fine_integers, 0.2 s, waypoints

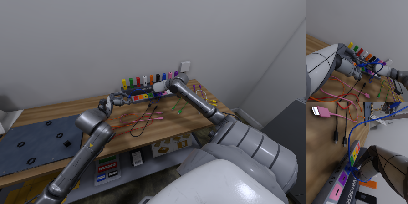R 606 -496 61, 67 -31 -68, 42 91 -1, 2, tips 16 38 134, 17 64 136, 7 48 67, -11 47 60. L 548 -254 160, -14 -93 -34, -99 15 0, 0, tips 18 -41 122, 24 -61 124, 7 -49 68, -11 -47 60. Base. Head -40 42. Camera 116 -55 554, 56 -48 -67, -65 -76 0
60619,-49642,6099,4885,22714,-2313,232,1644,3762,13391,1683,6387,13595,712,4841,6740,-1079,4708,6014,54801,-25442,15980,13288,-15459,9324,0,1815,-4143,12231,2445,-6135,12427,658,-4908,6791,-1067,-4703,6010,0,0,0,-7054,7369

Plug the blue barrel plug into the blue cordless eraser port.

60638,-49797,4903,4977,22796,-2198,0,2145,7368,11690,2420,2716,11675,706,4839,6775,-1077,4635,6047,54897,-25478,15896,13300,-15543,9325,0,1981,-5722,11598,2202,-4639,11598,660,-4916,6793,-1066,-4638,6021,-1,-1,0,-7054,7369
